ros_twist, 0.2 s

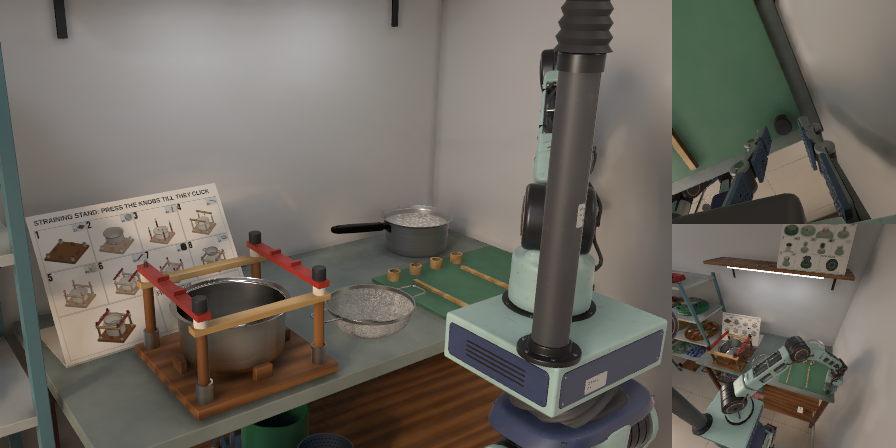R 362 -501 912, 0 -5 -100, -15 -99 5, 40. Base. Camera -652 916 1551, 77 -55 -32, -58 -82 1

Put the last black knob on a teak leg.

twist: {linear: {x: 0.002, y: -0.001, z: -0.063}, angular: {x: 0.00, y: 0.00, z: 0.00}}
gripper: {position: 0.040}
cmd_vel: {linear: {x: 0.000, y: 0.000}, angular: {z: 0.00}}
